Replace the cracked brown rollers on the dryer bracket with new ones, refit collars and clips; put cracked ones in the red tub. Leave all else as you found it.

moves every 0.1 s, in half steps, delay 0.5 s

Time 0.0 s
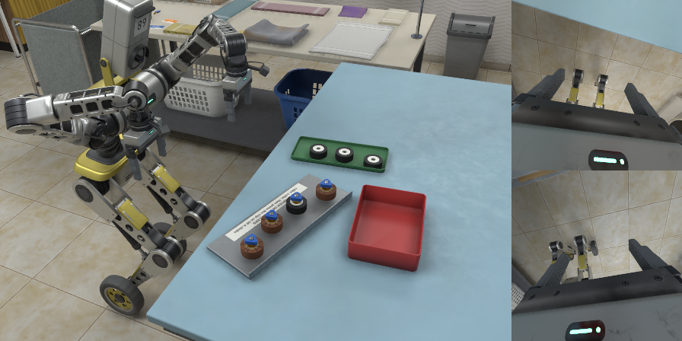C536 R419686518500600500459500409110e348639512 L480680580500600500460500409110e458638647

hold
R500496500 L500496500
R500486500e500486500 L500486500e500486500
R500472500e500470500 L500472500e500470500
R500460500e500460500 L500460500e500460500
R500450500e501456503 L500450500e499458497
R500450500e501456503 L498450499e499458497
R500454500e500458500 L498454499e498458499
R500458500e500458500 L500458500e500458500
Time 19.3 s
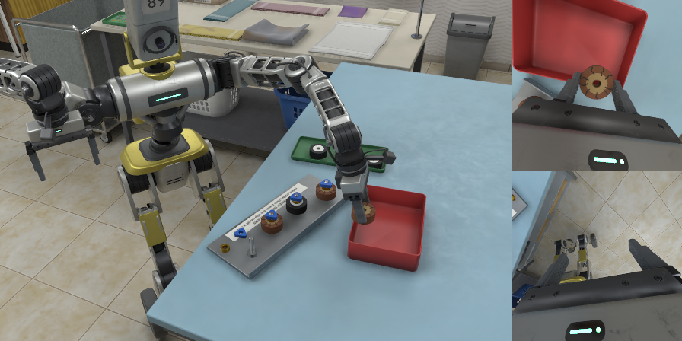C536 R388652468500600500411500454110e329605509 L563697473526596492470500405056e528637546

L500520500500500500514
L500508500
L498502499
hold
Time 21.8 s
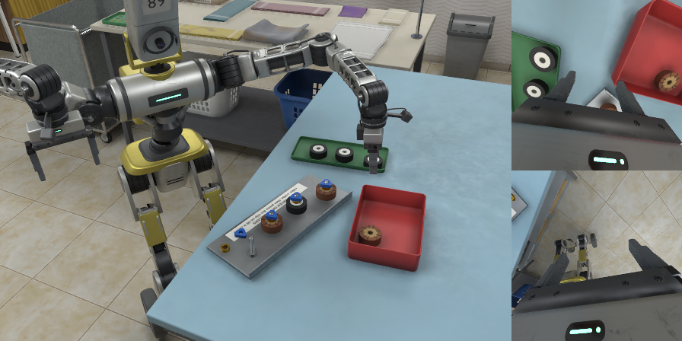C536 R388652468500600500411500454110e329605509 L576695527509600497475499403074e546637594

L503530526503498504500
L501520507502498501500
L502510501
hold
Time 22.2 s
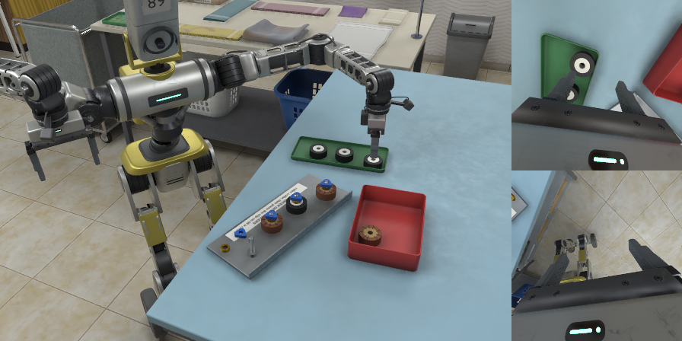C536 R388652468500600500411500454110e329605509 L581700551501600499477499403074e545646614

L500502500
hold
L500500500
L500502500
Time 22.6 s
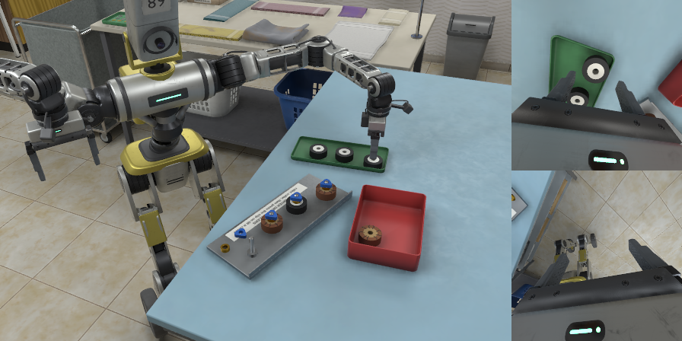C536 R388652468500600500411500454110e329605509 L582704554500600500478500403074e545648616

L502516501
L504532502
L504540502
L502540501
L502530501
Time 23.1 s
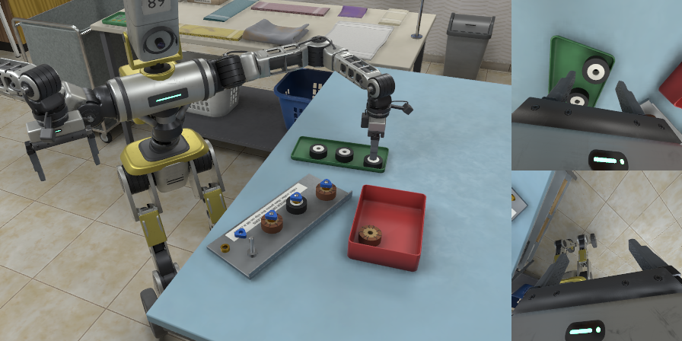C536 R388652468500600500411500454110e329605509 L582705554500600500478500403074e545648616

L500518500
L500508500
hold
hold
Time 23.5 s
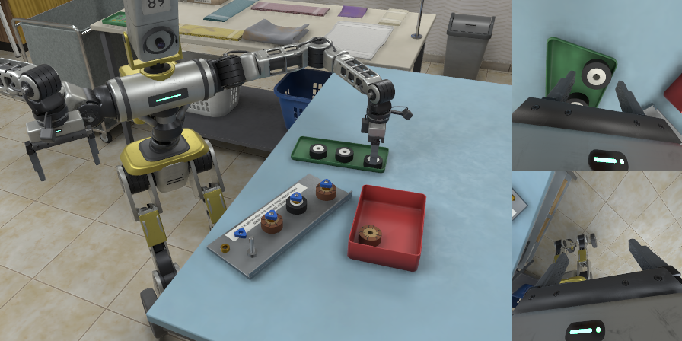C536 R388652468500600500411500454110e329605509 L582712555500600500478500403074e545649616

L500500500500500500460
L500500500500500500460
L500500500500500500460
L499500502500500500490
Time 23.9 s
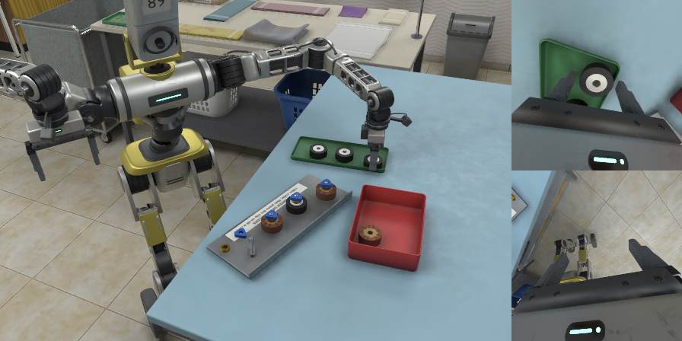C536 R388652468500600500411500454110e329605509 L583715555500600500478500403074e545649615

L499500502500500500490
L500500500500500500490
hold
hold
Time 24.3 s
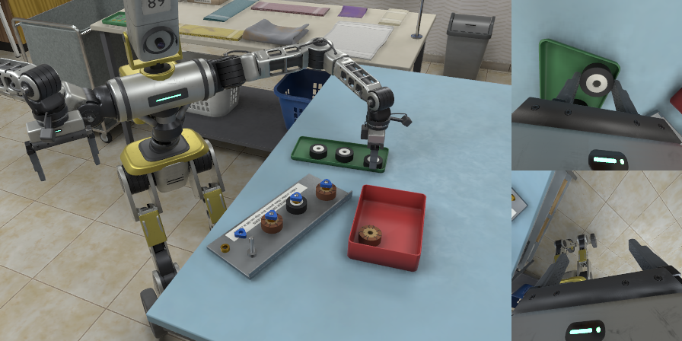C536 R388652468500600500411500454110e329605509 L583715555500600500478500403057e545649615

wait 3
L500478500
L500456500
L494434495
L486422487
L469426468
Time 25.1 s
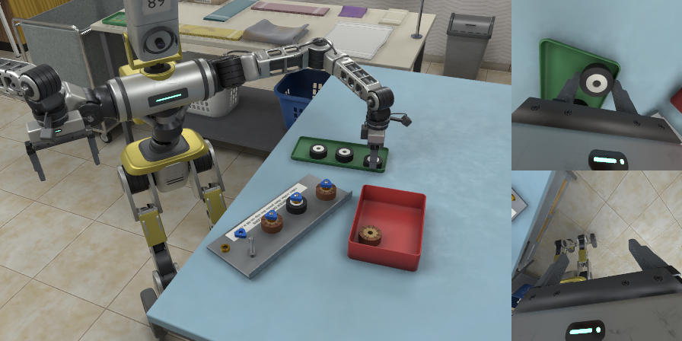C536 R388652468500600500411500454110e329605509 L582715555500600500478500403057e545649616

L453440449
L439460436
L431476430
L425490425e506472454
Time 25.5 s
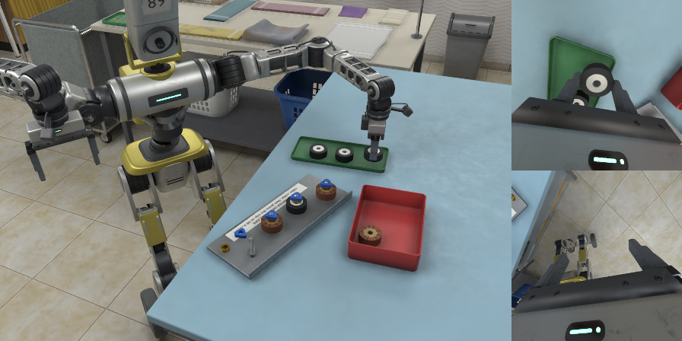C536 R388652468500600500411500454110e329605509 L582704554500600500478500403057e545648616

L424496422e504470449
L424498422e502472444
L426500423
L426500423
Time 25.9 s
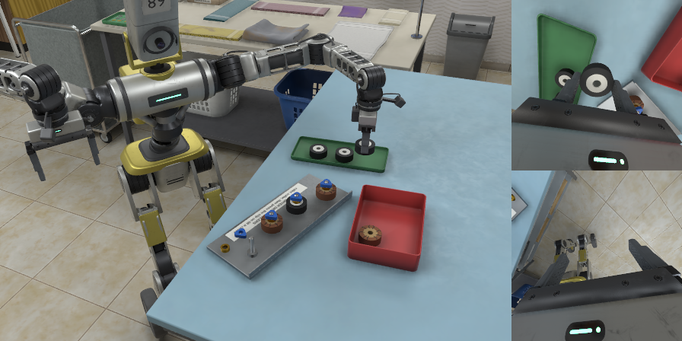C536 R388652468500600500411500454110e329605509 L571693543500600500478500403057e546644612

L424500422
L424500422
L426500423e482478421
L426500423e476480418
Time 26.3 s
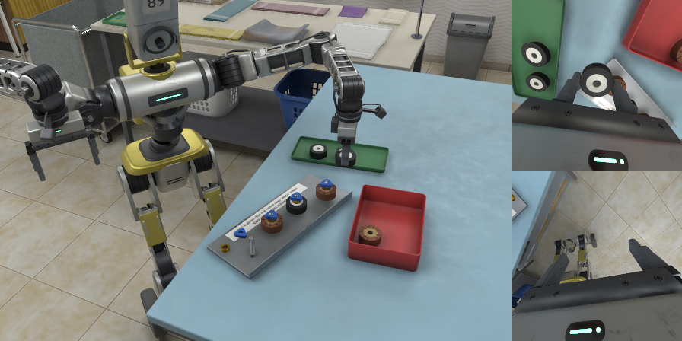C536 R388652468500600500411500454110e329605509 L554692526500600500478500403057e547638600

L424498422e471484416
L424498422e465488415
L426500423e459492417
L426500423
